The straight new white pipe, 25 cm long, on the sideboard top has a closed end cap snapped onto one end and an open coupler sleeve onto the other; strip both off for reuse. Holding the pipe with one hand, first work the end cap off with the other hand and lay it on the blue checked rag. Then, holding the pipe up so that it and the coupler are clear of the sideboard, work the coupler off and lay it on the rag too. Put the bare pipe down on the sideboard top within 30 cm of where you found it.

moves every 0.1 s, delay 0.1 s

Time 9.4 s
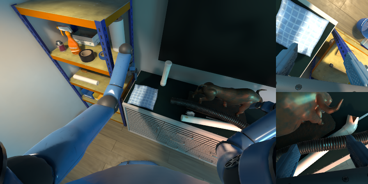C553 R678647327537585537576495435094e595635271 L480646391500600500400500500094e460613318

hold
R498499502501499500500 L501499500500499500500
R494499505502498500500 L503499501500497499500
R487498512504497499500 L506498502499493497500
R479497520506494498500 L510497503498489496500
R473496527508492498500 L512497504497486496500
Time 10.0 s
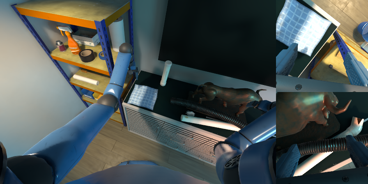C553 R674647331536583542578497438094e593637271 L482646392503600499400503492094e460612318

R468496531510491498500 L514497504497484495500
R465496533511490497500 L515496504498483494500
R464495533511490497500 L515497504498483494500
R465494532511490498500 L514496504497484494500
R465495532511490498500 L515496505497484494500
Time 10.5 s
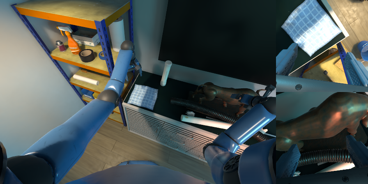C553 R656644348531571563588503453094e583642270 L490644394514599496408511462094e462607321

R464496532511490498500 L515496505497483495500
R463496532511490498500 L515496505498483495500
R464496531511490498500 L515496505498484494500
R464496530511490498500 L515496505497484494500
R463497530510491498500 L515496505497483495500
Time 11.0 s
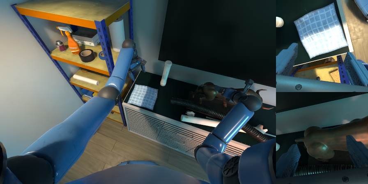C553 R636642366519555581596507472094e574645269 L498642397525597497427517434094e463603323

R463498530510491498500 L515496506498483495500
R463498530511490499500 L515496506498484494500
R463499529511491499500 L514496505497484494500
R463500529510491499500 L515496505497483494500
R463501529510491498500 L515496506498483494500
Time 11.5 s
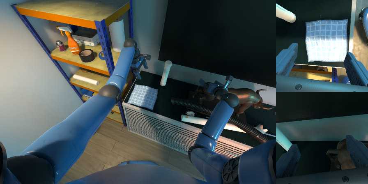C553 R615642383506538593599508491094e567647269 L507640400535593501454519413094e464601324

R463501528510491498500 L515496506498484495500
R463502528510491499500 L514496506497484495500
R464503529510492500500 L514496506497483494500
R464504528509493499500 L514496506498483494500
R463504528509493499500 L514496506498484495500
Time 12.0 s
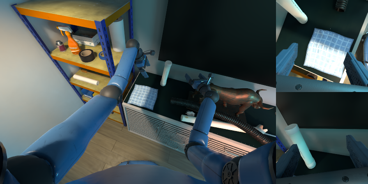C553 R594643400491520598599506508094e564647272 L515638404544590510487517402094e466601323

R463504528508493499500 L514496506498484495500
R464504527508493499500 L514496506497483494500
R464505527507494500500 L514497506497483494500
R466505525506495500500 L514496506498484495500
R470504522505495499500 L514496506498484495500
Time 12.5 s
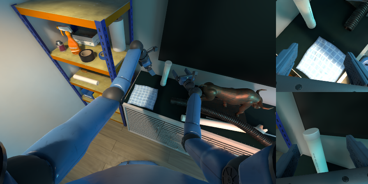C553 R574646416479505598598502521094e562644281 L523636407548586520520511403094e468602322

R477503516504497499500 L514496506497483494500
R485501510503498500500 L513496506497483494500
R493500504 L512496505498484495500
L512496505498486496500
L510496504498489496500
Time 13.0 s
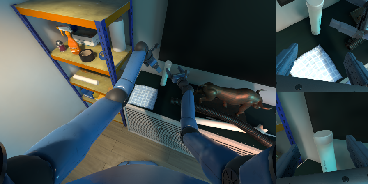C553 R565647422474500597597500526094e561640288 L530634411548582531550503414094e472603320

L506497503499492497500
R499500500 L502499501500496499500
hold
L500500500
hold
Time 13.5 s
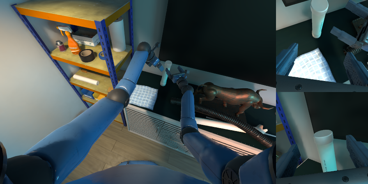C553 R565647423474500597597500526094e560640288 L533633412548581535559500419094e474602320

hold
hold
hold
R501499499 L500499499
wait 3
L500499500
R500502500e500503500 Le500502501
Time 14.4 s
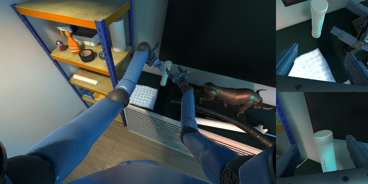C553 R565647422474500597597500526094e560640288 L533633412548581535559500419094e474603320

R500506500e500507500 Le500505501
R500509500e500510500 L500499499e501507501
R500511500e500512500 Le501508502
R500514500e500515500 L500499500e501509503
R500516500e500517500 Le501510503
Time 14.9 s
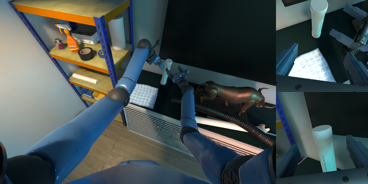C553 R565647422474500597597500526094e560639288 L533628412548581535558500419094e474600320

R500518500e500518500 Le501511503
R500519500e500519500 Le501511504
R499519499e500520500 Le502511504
R499520499e500520500 Le502511504
R500520500e500520500 Le502510504
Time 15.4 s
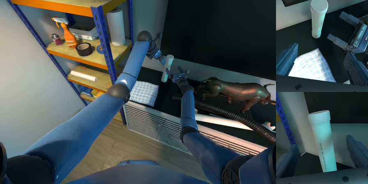C553 R565647422474500597597500526094e560639288 L533618412548581535559500419094e475596322

R500519500e500520500 Le502510504
R500517500e500519500 Le501509504
R500516499e500517500 Le501508503
R500514499e500515500 L500500499e501507503
R500511500e500512500 Le501506502
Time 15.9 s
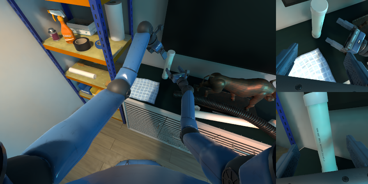C553 R565647422474500597597500526094e560639288 L533607412548581535559500419094e475591324

R500508500e500509500 Le501504502
R500505499e500506500 L500500500
R500503499
hold
hold
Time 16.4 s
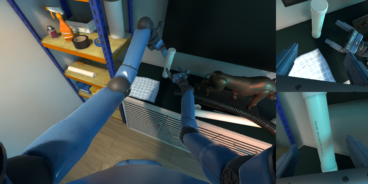C553 R565647422474500597597500526094e560640288 L533604412548581535559500419094e476589325

R499501504
R497503509
R495506518
R493508526500500499500
R491507531
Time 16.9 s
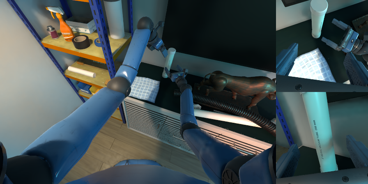C553 R563649429474500597597500526094e561638293 L533604412548581535559500419094e476589325

R491506531
R494503525
R495501518499500500460
R496500512499500500460
R498499507500500500460
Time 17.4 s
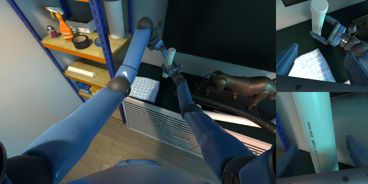C553 R560651442474500597597500526094e562622311 L533604412548581535559500419094e476589324

R499500503
R500500501500500500460
R500500500500500500460
R500499500500500500460
R500499500500500500460
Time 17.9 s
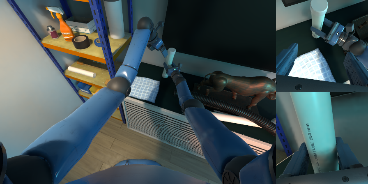C553 R559651444475500597597500525054e562617315 L533604412548581535559500419094e476589325

R500499500500500500460
R500499499500500500490
R500499499500500500490
R500499500500500500490
hold
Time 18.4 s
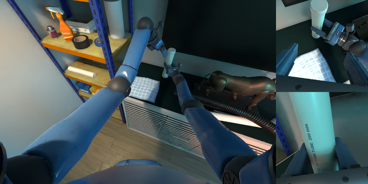C553 R559651444475500597597500525049e562618315 L533604412548581535559500419094e476589325

hold
R499494498 L501499498500500500486
R498489495 L503498497499501501500
R496486486500499500500 L506497495499502502500
R493485478 L508496493499502502500
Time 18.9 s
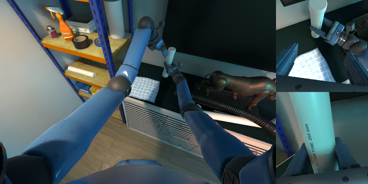C553 R559648442474501597597500526049e561622312 L534603411547582533558500418094e476589324

R491487470501499500500 L511496490498502503500
R488490460501498500500 L515494488497503505500
R486493454501497500500 L518494486497504506500
R485494452 L519495485496504506500
R485494454501498501500 L518496486496504505500
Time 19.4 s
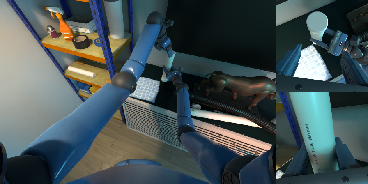C553 R553644422471501596596499529049e557640289 L542601405542587527553501415080e482582324

R486495458501497501500 L514497488497504504500
R488496467 L510499491498503503500
R492497478500498500500 L507499495499501502500
R495498488 L504499498
hold
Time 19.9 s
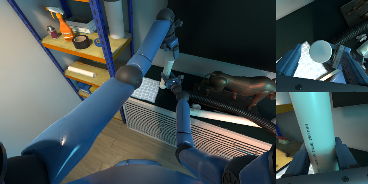C553 R547642404468500595595500532049e553649270 L548600400537590521548500413080e487573323

L500500500500501500500
hold
L500499499500500500500
hold
L500502499
L500506500
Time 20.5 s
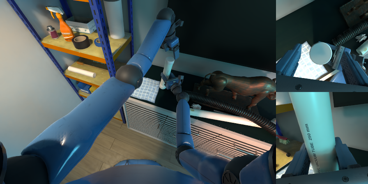C553 R546642403468500595595500532049e553649269 L548600400537591520548500412080e488572323

L501512501
L501519501
L501522500
L501518500
L501512501
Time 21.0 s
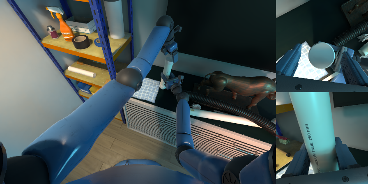C553 R546642403468500595595500532049e553649269 L549608400537591520548500412080e487576322

L501509500
L501505499500500500460
L500502500500500500460
L500500500500500500460
hold
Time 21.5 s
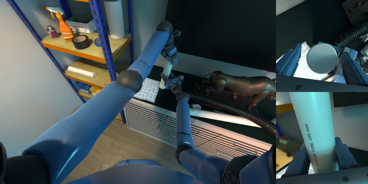C553 R546642403468500595595500532049e553649269 L549613401537591520548500412080e487578322

L500500499500500500460
L499500499500500500460
L499500500500500500490
L499500500500500501490
L500499500500499501490
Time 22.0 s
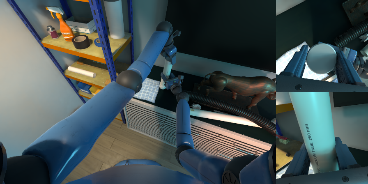C553 R546642403468501595595500532049e553649269 L549613401538591520548500412056e487578322

hold
L499500499500500500500
L499500499
hold
hold
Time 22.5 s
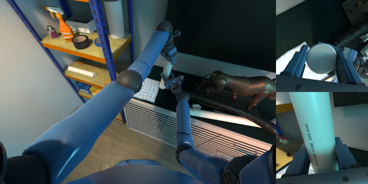C553 R546642403468501595595500532049e553649269 L549613401537591520548500412056e487578322

L500496500
L500491500
L499486500
L499482499
L499479500
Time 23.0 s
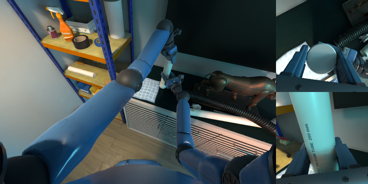C553 R546641404468500595595499532049e553649269 L549611401537591520548500412056e487576322

L499482499
L500486499
L500487499
L500489499
L500490500
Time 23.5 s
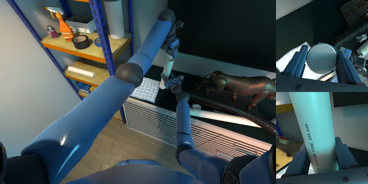C553 R546642403468500595595500532049e553649269 L549601401537591520548500412056e488570323

L500494500
hold
hold
L494499500500499500500
L486500500500498500500
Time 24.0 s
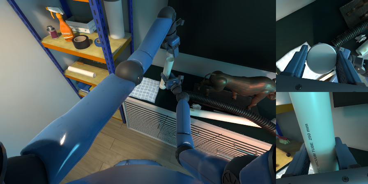C553 R546642403468500595595500532049e553649269 L549599401537591520548500412056e488568323

L473501501500497500500
L463502501500496500500
L457509502500495500500
L456518502500494500500
L463530502500494500500
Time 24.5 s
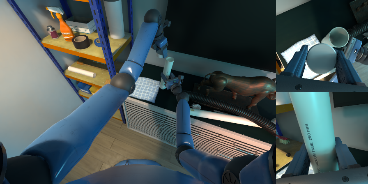C553 R546642403468500595595500532049e553649269 L531602402536591523555500416056e481583324

L472539501500495501500
L477543501500496501500
L479545501500496500500
L479545501500495500500
L478545501500495500500
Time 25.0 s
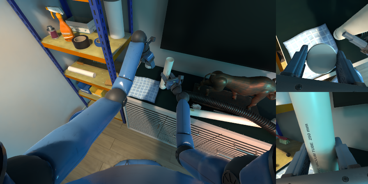C553 R546642403468500595595500532049e553649269 L516625403533591526562500422056e471603320

L478545501501496500500
L479545501501496500500
L479544500500496500500
L479545500500497500500
L480546500500498500500
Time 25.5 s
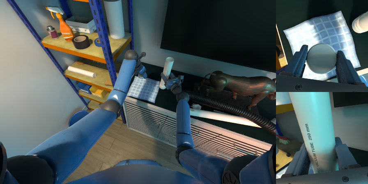C553 R546642403468500595595500532049e553649269 L504651404531591529568500427056e464617314

L481545501500497500500
L484545501
L488545500501499501500
L493538500501499501500
L497529499500499500500
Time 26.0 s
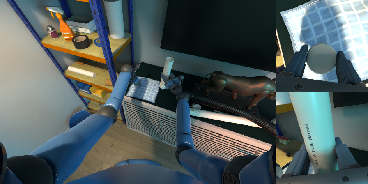C553 R546642403468500595595500532049e553649269 L495676404529591530571501429056e458624309

L499519499
L500511500500500500524
L500504500
hold
hold
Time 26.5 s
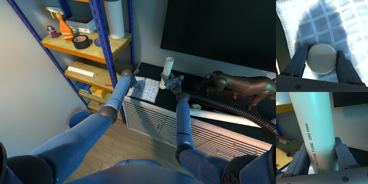C553 R546642403468500595595500532049e553649269 L495684404529591530571501430056e458624309

hold
hold
hold
hold
R500499500503500493500 L500493500
R500499500506500484500 L500485500
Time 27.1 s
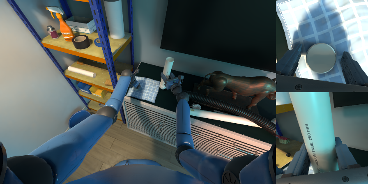C553 R546642403468500595595500532049e553649269 L495684404529591530571501430080e458624309

R500499499509500474500 L500473499
R500499499512500465500 L500462499500501500500
R500500499514500458500 L499454499500502500500
R500500500516500454500 L499450500500503500500
R500499500517499451500 L500449500500504500500
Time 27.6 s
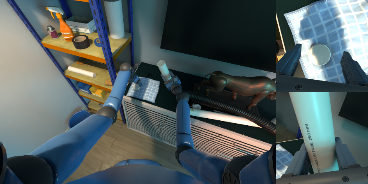C553 R546642403468500595578444527049e553649269 L495667404530591530570501429080e458624309

R500499500517499450500 L502449500500505500500
R500499499517500450500 L507449499499505500500
R500500499517500450500 L512451499499504500500
R500500499517500450500 L518452498500504500500
R500499500517500450500 L522453498500504500500
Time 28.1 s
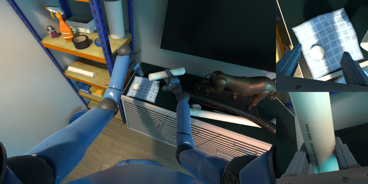C553 R546642403468501595496400499049e553649269 L498639404532591528564501423080e460615316

R500499500517500450500 L524454498500504500500
R500499500517500450500 L526455498500504500500
R500500500517499450500 L526456498500504499500
R500500499516499451500 L528458498500504499500
R500499499514500459500 L533462498500504500500
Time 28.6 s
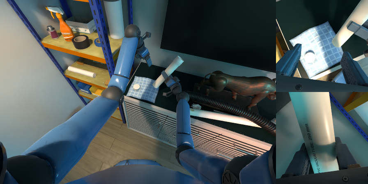C553 R546642403467501595418451472049e553649269 L511614403534590525558501419080e468601323

R500499500511500468500 L540468497500504500500
R500499500506500482500 L545477497500504500500
L548485497500504500500
R500500499501500500500 L546492497500504500500
L541497498500503500500
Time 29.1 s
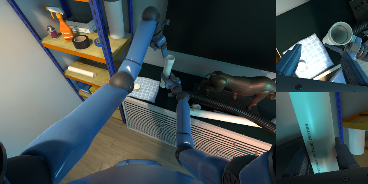C553 R546642403468501595405500468049e553649269 L534598402536591522551500414080e481581325

L530500498500502499500
L518500499
L507500500
hold
R500499500
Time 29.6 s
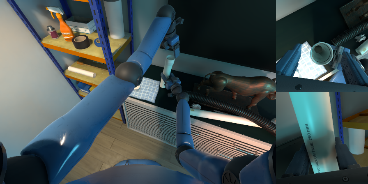C553 R546642403468501595405500468049e553649269 L548598401537591520548500413080e487569323

hold
hold
L500504500
L501509500
L501517500500501500500
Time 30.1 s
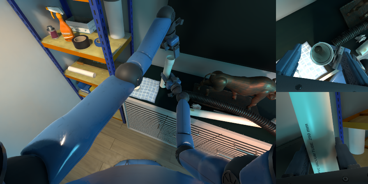C553 R546642403468501595405500468049e553649269 L548599401537591520549500413080e487570323

L502522500
L502521500
L502516500
L501511500501500501500
L500507499501500501460
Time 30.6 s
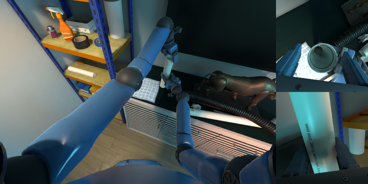C553 R546642403468501595405500468049e553649269 L549610401537591520548500412080e487575322

L500503499500500500460
L499502500500500500460
L499500500500500500460
L500500500500500500460
L500499500500500500490
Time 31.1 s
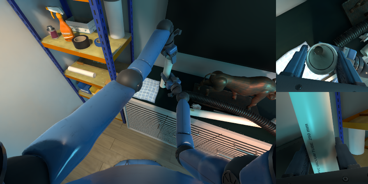C553 R546642403468501595405500468049e553649269 L549611401537591520548500412056e488576322

L500499500500500500490
L500499500500500500490
hold
hold
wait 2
L499495499
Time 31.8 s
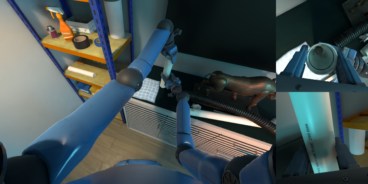C553 R546642403468501595405500468049e553649269 L549611401537591520547500412056e488576322

L499491499
L500487500
L500482500
L499478500
L499480499
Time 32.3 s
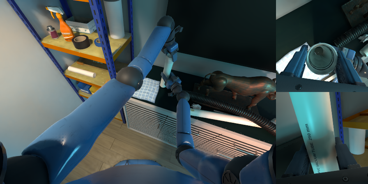C553 R546642403468501595405500468050e553649269 L550606401537590521547501412056e488574322

R500499499500500499500 L499487498
L500488499
L500489500
L500491499
L500495499
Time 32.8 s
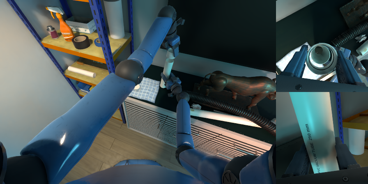C553 R547642403468501595405501468049e553649269 L549598401537591520547500412056e488567323

hold
hold
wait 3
L499500500
hold
hold
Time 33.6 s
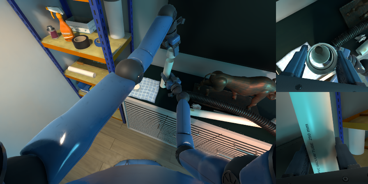C553 R547642403468501595405501468049e553649269 L549598401537591520547500412056e488566323

hold
L494500499
L486499499500499500500
L473499499501498499500
R499499500 L463502499501498500500
L458513499500497500500
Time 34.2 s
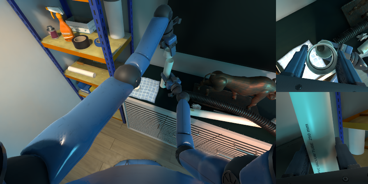C553 R546642403468501595405500468049e553649269 L543597401537590522549501413056e485575324

L460524499499497500500
L472537499499497500500
L485545500500497500500
L491549500501497500500
R502500499 L492550499501497500500
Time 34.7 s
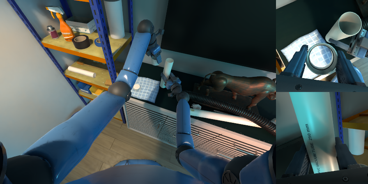C553 R547642403468501595405501468049e554649269 L526613401536590523554500416056e476596322

R502500499 L493550499500497500500
R502500498 L492549500500497500500
R503501498 L492550500
R504501498 L493550499500498500500
R506501497 L493549499
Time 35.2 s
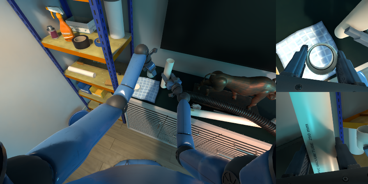C553 R548642403468501595405501468049e554649269 L521642401535590525558501418056e471611315

R507501497 L493549500501498500500
R506501497 L494549500
R505501497 L495547499
R503501498 L497539499
R502501499 L499530500
